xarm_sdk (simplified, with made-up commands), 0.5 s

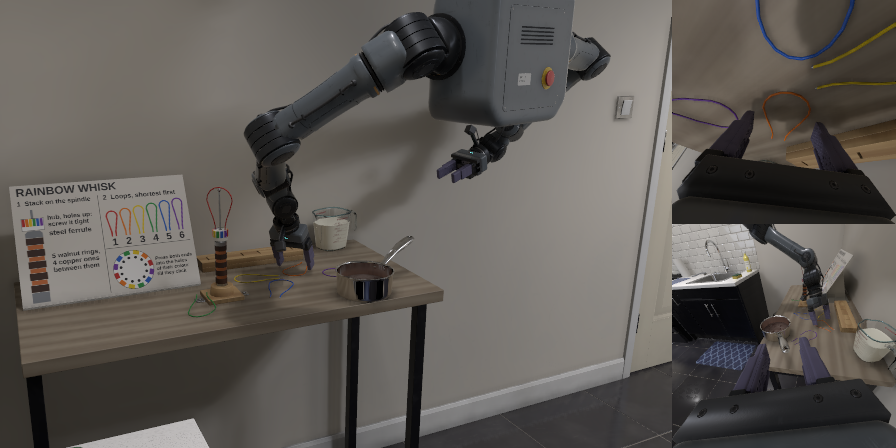R 288 -250 256, 7 96 -29, 100 -5 7, 43. L 503 140 29, 18 -38 -91, 91 42 0, 80. Base. Camera -810 1307 617, 68 -68 -26, -71 -71 2
right.set_servo_cartesian([287.9, -249.9, 255.6, 167.1, -72.8, 99.3])
right.set_gripper_position(386)
left.set_servo_cartesian([503.3, 139.6, 28.7, 179.9, 24.8, 114.9])
left.set_gripper_position(726)
base.move(0.0, 0.0, 0.0)

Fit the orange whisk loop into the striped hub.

right.set_servo_cartesian([288.1, -249.6, 255.6, 167.1, -72.8, 99.3])
left.set_servo_cartesian([502.4, 140.3, 15.7, 180.0, 24.8, 114.6])
left.set_gripper_position(686)
base.move(0.0, 0.3, 0.0)
